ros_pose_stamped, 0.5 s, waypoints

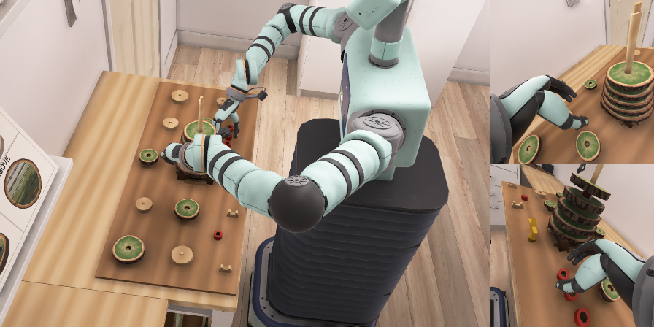R 384 -83 42, -21 29 -93, 79 61 1, 42, tips 13 12 104, 20 66 105, 5 67 105. L 476 165 174, -12 -39 -91, -95 31 0, 42, tips 13 -12 104, 18 -66 105, 4 -67 105. Base. Camera 347 1019 1083, -2 -69 -72, -99 -8 10
right_pose: {position: {x: 0.3844, y: -0.0826, z: 0.0421}, orientation: {x: -0.435, y: -0.882, z: -0.084, w: 0.162}}
right_gripper: {position: 0.0416}
right_thumb: {thumb_x: 0.0133, thumb_y: 0.0123, thumb_z: 0.1042}
right_index: {index_x: 0.0201, index_y: 0.0661, index_z: 0.1051}
right_middle: {middle_x: 0.0050, middle_y: 0.0667, middle_z: 0.1051}
left_pose: {position: {x: 0.4763, y: 0.1655, z: 0.1743}, orientation: {x: 0.574, y: -0.792, z: 0.124, w: 0.168}}
left_gripper: {position: 0.0418}
left_thumb: {thumb_x: 0.0131, thumb_y: -0.0121, thumb_z: 0.1044}
left_index: {index_x: 0.0181, index_y: -0.0664, index_z: 0.1054}
left_middle: {middle_x: 0.0037, middle_y: -0.0666, middle_z: 0.1054}
base: {forward: 0.0000, left: 0.0000, turn_left: 0.000}

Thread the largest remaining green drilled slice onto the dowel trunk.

right_pose: {position: {x: 0.3841, y: -0.0831, z: 0.0243}, orientation: {x: -0.435, y: -0.882, z: -0.083, w: 0.162}}
right_gripper: {position: 0.0239}
right_thumb: {thumb_x: 0.0126, thumb_y: 0.0203, thumb_z: 0.1043}
right_index: {index_x: 0.0201, index_y: 0.0564, index_z: 0.1053}
right_middle: {middle_x: 0.0050, middle_y: 0.0567, middle_z: 0.1053}
left_pose: {position: {x: 0.4900, y: 0.1889, z: 0.1609}, orientation: {x: 0.574, y: -0.792, z: 0.124, w: 0.168}}
left_gripper: {position: 0.0806}
left_thumb: {thumb_x: 0.0130, thumb_y: 0.0102, thumb_z: 0.1036}
left_index: {index_x: 0.0182, index_y: -0.0879, index_z: 0.1046}
left_middle: {middle_x: 0.0036, middle_y: -0.0893, middle_z: 0.1056}
base: {forward: 0.0002, left: -0.0007, turn_left: 0.000}
